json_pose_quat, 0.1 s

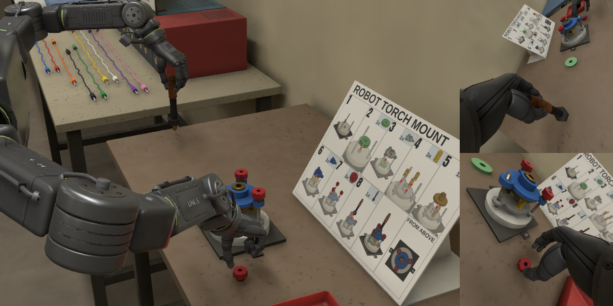R 488 -205 49, 0 0 -100, 88 48 0, 41, tips 13 12 105, 20 66 106, 6 66 106, -9 35 54, -18 33 48. L 463 360 190, 0 0 -100, -76 65 0, 15, tips 13 -24 105, 18 -53 106, 3 -50 105, -10 -45 102, -23 -46 92. Base. Camera 260 -1041 715, 22 86 -46, 97 -25 -2
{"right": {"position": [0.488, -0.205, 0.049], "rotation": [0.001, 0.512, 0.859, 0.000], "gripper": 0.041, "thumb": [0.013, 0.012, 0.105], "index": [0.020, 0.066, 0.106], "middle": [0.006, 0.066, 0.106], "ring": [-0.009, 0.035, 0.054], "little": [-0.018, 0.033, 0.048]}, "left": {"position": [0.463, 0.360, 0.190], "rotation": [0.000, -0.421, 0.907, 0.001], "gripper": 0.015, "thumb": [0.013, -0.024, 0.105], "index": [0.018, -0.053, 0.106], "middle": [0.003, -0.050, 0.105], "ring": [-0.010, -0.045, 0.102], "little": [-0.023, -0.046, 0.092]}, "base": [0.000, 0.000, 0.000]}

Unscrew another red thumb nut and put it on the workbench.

{"right": {"position": [0.500, -0.185, 0.075], "rotation": [0.001, 0.616, 0.788, -0.001], "index": [0.020, 0.065, 0.106], "middle": [0.006, 0.067, 0.106], "little": [-0.018, 0.033, 0.049]}, "left": {"gripper": 0.000, "thumb": [0.016, -0.039, 0.101], "index": [0.017, -0.039, 0.101], "middle": [0.004, -0.049, 0.105]}}
